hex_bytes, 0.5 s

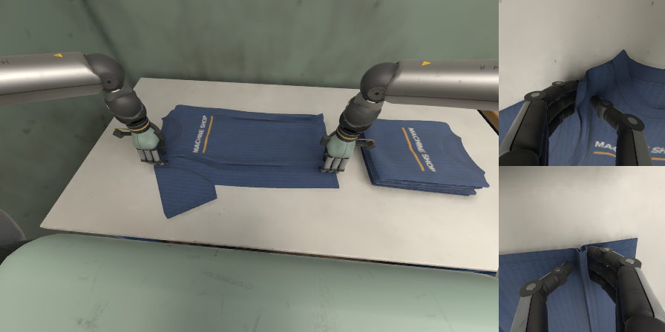R 273 537 344, -1 100 -2, -9 -2 -100, 22, tips 0 -22 144, 23 18 146, 0 18 147, -23 19 146. L -319 537 375, -1 100 -2, 9 2 100, 22, tips 0 22 144, 23 -16 147, 0 -18 147, -23 -18 147. Base. Head 5 58. Camera 1356, 0 85 53, 100 0 0

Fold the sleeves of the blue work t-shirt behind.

7FF7C380C800800800F0D8008418038007A87FF8007AE8008007B77FF7FE8407FD800800800F488007AA80480085A801800856801800855800800800800800800
